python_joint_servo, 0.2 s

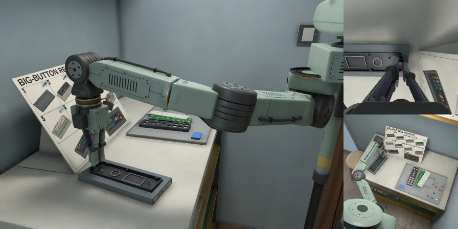R joints -57 101 84 66 -98 -100 -87, 803 246 55, -1 0 -100, 97 -23 -1, 7. Torso joints 597. Camera 444 846 419, 22 -92 -34, -97 -23 0
arm.servo_j([-0.986, 1.758, 1.471, 1.146, -1.704, -1.746, -1.521])
arm.gripper.move(0.007)
torso.move(0.597)

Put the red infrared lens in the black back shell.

arm.servo_j([-0.988, 1.747, 1.473, 1.155, -1.698, -1.738, -1.526])
arm.gripper.move(0.000)
